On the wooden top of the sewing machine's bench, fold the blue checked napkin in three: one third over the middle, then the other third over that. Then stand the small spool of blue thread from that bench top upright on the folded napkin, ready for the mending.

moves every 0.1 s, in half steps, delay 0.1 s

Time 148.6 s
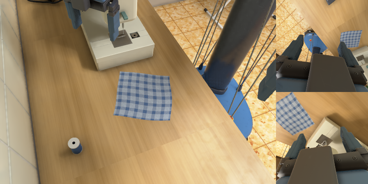C556 R476593359500600500408500540094e532556412 L556561287500600500408500539094e608527342

hold
R508498489500498500500
R518498470500494500500
R529498449500490500500
R539498435500486498500
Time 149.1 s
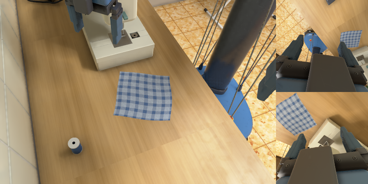C556 R479593355500600500407500537094e532555411 L556561287500600500408500539094e608527342

R549512436498484498500
R557530451498482498500
R560546474498480498500
R557558494498482498500
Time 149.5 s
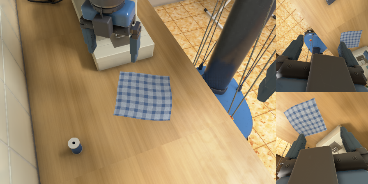C556 R490597343501600500403501524094e535554406 L556561287500600500408500539094e608527342

R554564507500484498500
R551566513500484498500
R545558512498486498500
R533544508498490500500
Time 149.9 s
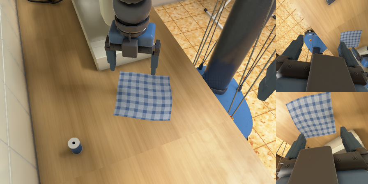C556 R501612344503600501401503512094e541558410 L556561287500600500408500539094e608527342

R520526505498494500500
R508510503
hold
hold
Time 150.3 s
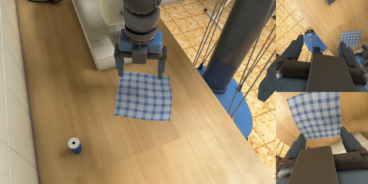C556 R505616345503600499400503508094e544559414 L556561287500600500408500539094e608527342

hold
R500502500
R496512497
R489524492
R483536490502498500500
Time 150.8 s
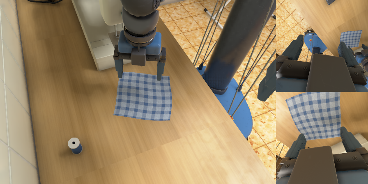C556 R504618345503600500400503508094e544559413 L556561287500600500408500539094e608527342

R480544487
R480546487
R483546490
R491538493
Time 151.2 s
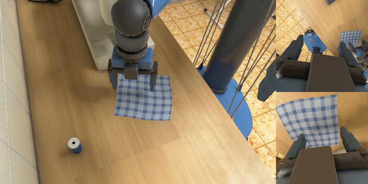C556 R500628342503600501400503507094e541557409 L556561287500600500408500539094e608527342

R497528496
R500520500
R500514500
R500506500
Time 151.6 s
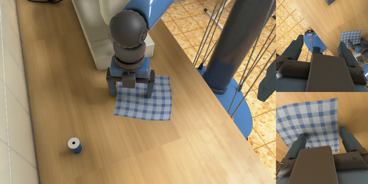C556 R499634341503600501400503507094e539556406 L556561287500600500408500539094e608527342

hold
hold
R500502500500500500480
R502502498500500498462
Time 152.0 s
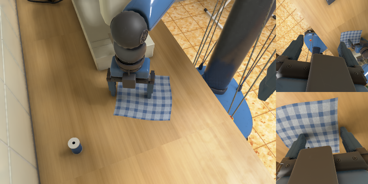C556 R499635341503600500400503508094e539556406 L556561287500600500408500539094e608527342

hold
R506502499500500498460
R510502499
R514502500500500498465
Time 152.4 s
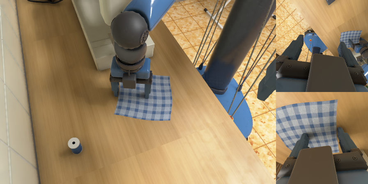C556 R500635341503600501400503508072e539556406 L556561287500600500408500539094e608527342

R520502499
R526502499
R528500500
R528500500
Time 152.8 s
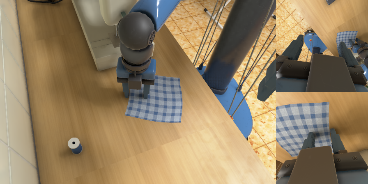C556 R504635341503600500400503508044e541556407 L556561287500600500408500539094e608527342

R522500499
R514498500
R512494500
R512490498500498500490
